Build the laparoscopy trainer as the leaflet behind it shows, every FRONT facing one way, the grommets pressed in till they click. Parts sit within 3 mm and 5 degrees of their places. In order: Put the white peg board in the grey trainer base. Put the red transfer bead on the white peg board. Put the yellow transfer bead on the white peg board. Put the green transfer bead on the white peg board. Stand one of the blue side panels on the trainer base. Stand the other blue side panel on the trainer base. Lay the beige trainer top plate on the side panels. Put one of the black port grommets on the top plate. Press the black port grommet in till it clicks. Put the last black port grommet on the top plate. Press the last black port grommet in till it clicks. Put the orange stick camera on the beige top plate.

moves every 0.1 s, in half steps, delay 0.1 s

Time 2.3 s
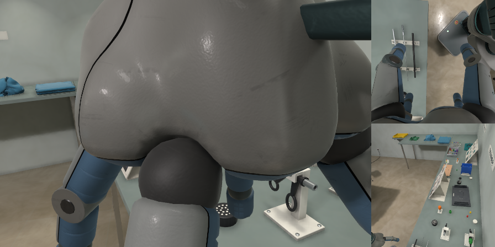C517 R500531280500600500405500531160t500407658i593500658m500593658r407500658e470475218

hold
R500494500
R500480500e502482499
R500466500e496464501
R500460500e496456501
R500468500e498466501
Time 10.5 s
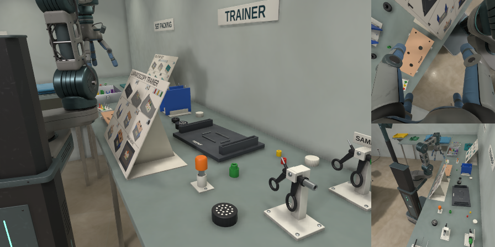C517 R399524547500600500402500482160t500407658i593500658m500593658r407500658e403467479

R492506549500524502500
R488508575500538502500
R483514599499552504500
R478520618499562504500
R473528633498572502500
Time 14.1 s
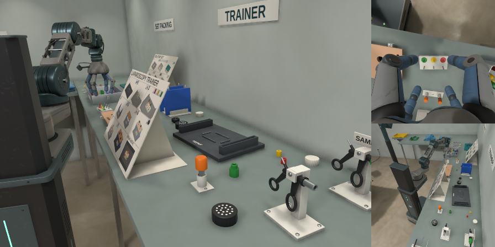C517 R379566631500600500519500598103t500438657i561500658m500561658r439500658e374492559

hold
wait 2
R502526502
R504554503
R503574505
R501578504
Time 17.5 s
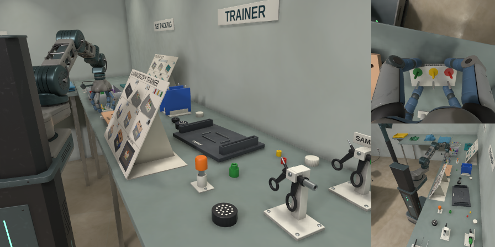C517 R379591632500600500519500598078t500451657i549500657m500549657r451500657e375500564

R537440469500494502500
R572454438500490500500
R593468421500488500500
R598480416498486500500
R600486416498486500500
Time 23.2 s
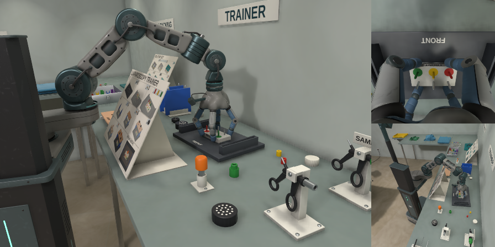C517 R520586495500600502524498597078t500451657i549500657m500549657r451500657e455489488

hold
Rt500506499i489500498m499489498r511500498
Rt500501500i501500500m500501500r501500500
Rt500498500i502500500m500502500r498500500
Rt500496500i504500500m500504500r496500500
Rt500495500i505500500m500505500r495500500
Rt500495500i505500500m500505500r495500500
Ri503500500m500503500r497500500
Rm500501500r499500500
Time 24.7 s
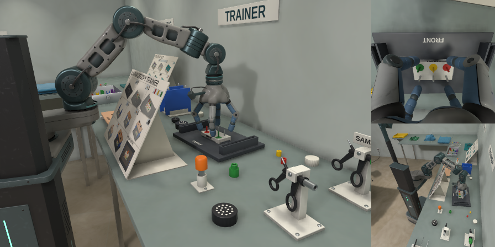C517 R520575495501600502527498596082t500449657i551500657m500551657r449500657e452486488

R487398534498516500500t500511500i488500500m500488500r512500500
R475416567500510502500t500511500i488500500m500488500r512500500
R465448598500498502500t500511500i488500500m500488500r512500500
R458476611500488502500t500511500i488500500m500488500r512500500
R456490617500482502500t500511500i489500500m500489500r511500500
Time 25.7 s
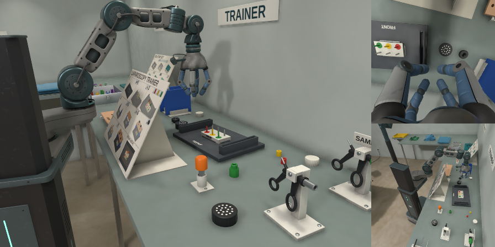C517 R503555540500600500515500599031t500474656i524500656m500524656r476500656e439481508

R425490602500480500500t500503499i494500498m500494498r506500498
R422490599500480500500t500498501i502500502m500502502r498500502
R420492597500480500500t500505498i493500497m500493497r507500497e466496537
R420492597500480500500t500497502i506500503m500506503r494500503e468500539
R419492593500482500500t500497502
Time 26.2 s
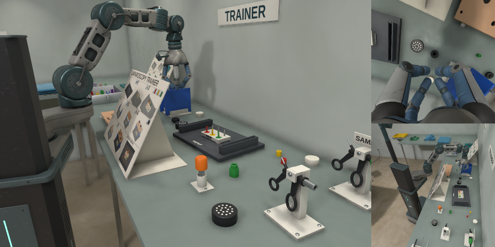C517 R482552569501600500495500600020t500478655i518500654m500518654r482500654e427480522

R411490589500482500500r492500503
R404490582500480502500
R401490576502480502500
R398492571502480500500
R394490569500480500500
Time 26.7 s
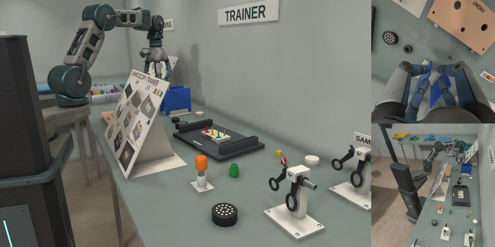C517 R457550590500600500478500598031t500475657i525500657m500525657r475500657e415480532

R396490567500482500500
R403492564500482500500
R421494552500486500500
R444496536500490502500
R473496518
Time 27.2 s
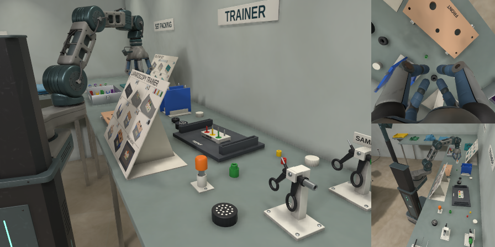C517 R436548604501600500466500594031t500475657i525500657m500525658r474500657e406481539

R493498505500498500500
hold
hold
hold
B497500497
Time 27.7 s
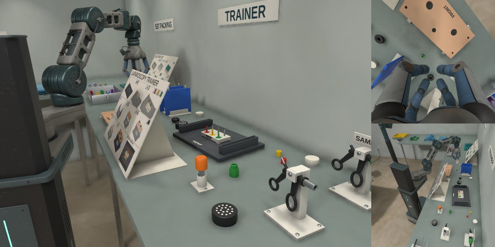C517 R434548606500600500464501593031t500475657i525500657m500525658r474500657e404481540

B488500487
B476501472
R505498495 B463501457
R507498495 B453502446
B445503438
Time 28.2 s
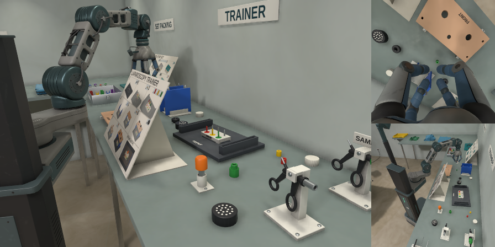C517 R454548583500600499475501597031t500475657i525500657m500525658r474500657e416481521

B440504431
B437504430
R500498498 B438504431
B442504435
B448503442
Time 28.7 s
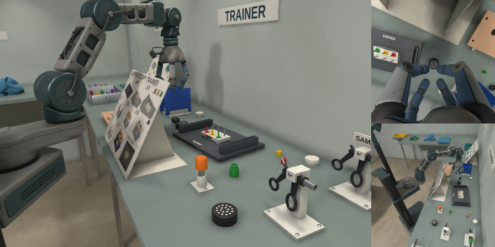C517 R485548529500600500499500600031t500475657i525500657m500525658r474500657e433481483

B456502453
R497500505 B466502465
R497502505500500500500 B478501477
R499502504 B491501491
R496502508
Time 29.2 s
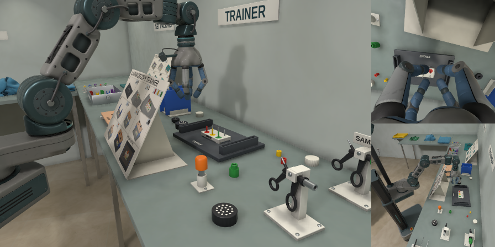C517 R497548492500600500514500599031t500475657i525500657m500525658r474500657e440481449

hold
hold
hold
hold
hold
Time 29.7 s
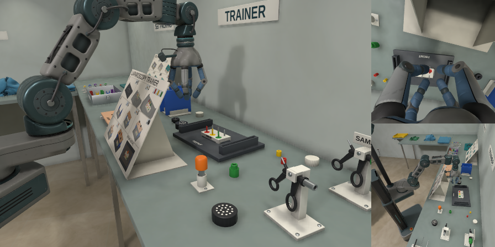C517 R497548494500600500513500599031t500475657i525500657m500525658r474500657e439481450

B501500498
B503500490
B507500478
R502500499 B511500464
R504500499 B515499452
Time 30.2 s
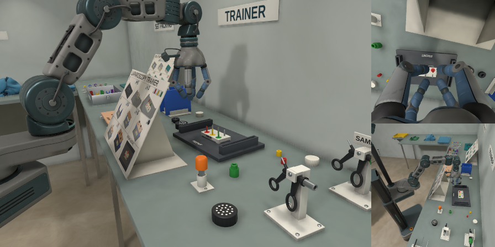C517 R503548489500600500519500598031t500475657i525500657m500525658r474500657e443481449

R503500497 B518499442
B521499435
B522498429
B524498423
R501500497 B525498420
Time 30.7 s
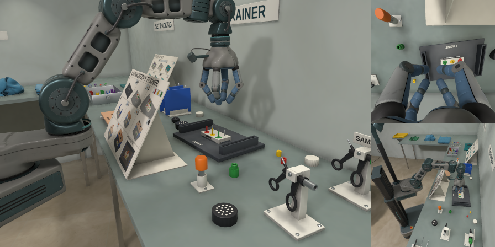C517 R528548463500600500542500591031t500475657i525500657m500525658r474500657e461481439

B526498419
B526498419
R501500499 B525498422
B523498427
B521498433
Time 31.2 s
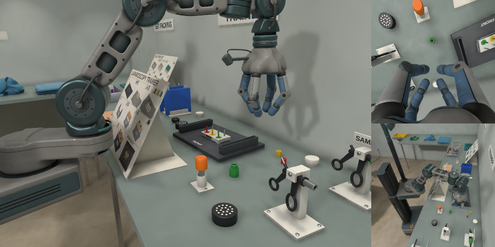C517 R549548426500600500566500575031t500475657i525500657m500525658r474500657e477481422

B519498442
R499500502 B517498451
B513499463
B509499474
R498498504 B505499486
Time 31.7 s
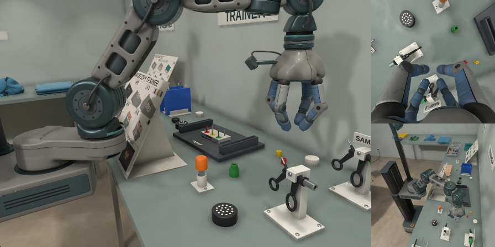C517 R556548402500600500578500563031t500475657i525500657m500525658r474500657e485481410

R500498504
hold
hold
hold
R505510522500496500500 B500500500
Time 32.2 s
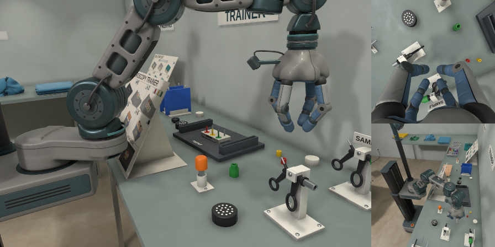C517 R557548402500600500578500562031t500475657i525500657m500525658r474500657e485481410

R509520549500492500500
R516534580500486500500
R521542597500482500500
R523546607500480500500
R522546609500482500500
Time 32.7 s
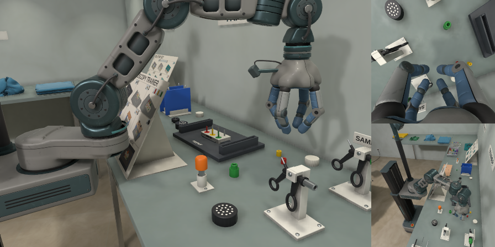C517 R561557421499600500570500571031t500475657i525500657m500525658r474500657e490484420

R523546607501482498500
R521544602501482498500
R517534582501486498500
R512524557500490500500
R505512527
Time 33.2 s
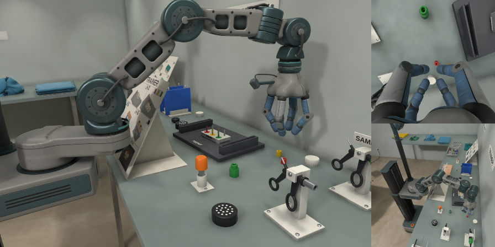C517 R566566444500600500560500580031t500475657i525500657m500525658r474500657e496492432

R502504510
hold
hold
hold
R501526498
R501552498500498500500
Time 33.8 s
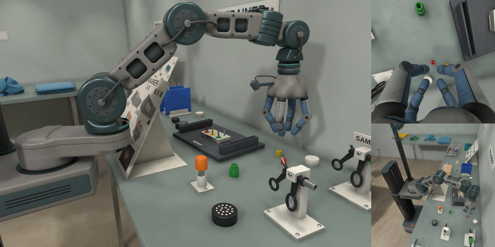C517 R566569446500600500559500581031t500475657i525500657m500525658r474500657e496493433

R503572499
R503578499
R503570499501500498500
R500556500
R500542500
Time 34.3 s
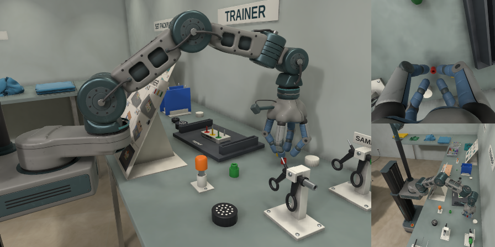C517 R567587445500600500559500581031t500475657i525500657m500525658r474500657e500498433

R500532500
R500518500
hold
hold
hold
hold
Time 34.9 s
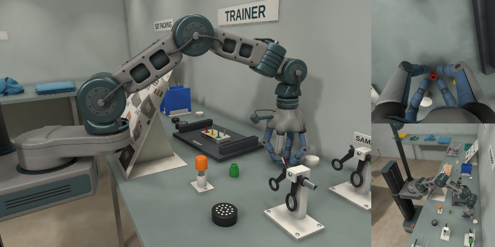C517 R567591445500600500559500581031t500475657i525500657m500525658r474500657e501499433

Rt500505500i495500500m500495500r505500500
hold
Rt500505500i495500500m500495500r505500500
Rt500505500i495500500m500495500r505500500
Rt500505500i495500500m500495500r505500500
Rt500505500i495500500m500495500r505500500
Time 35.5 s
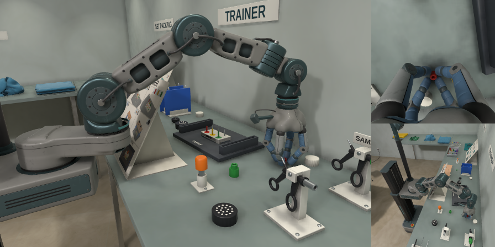C517 R567591445500600500559500581016t500483658i518500658m500518658r482500657e501499433

Rt500505500i495500500m500495500r505500500
Rt500501500i499500500m500499500r505500500
Rt500503498i496500498m500496498r503500498
Rt500506496i491500495m500491495r507500495
Rt500508496i488500494m500487494r510500494
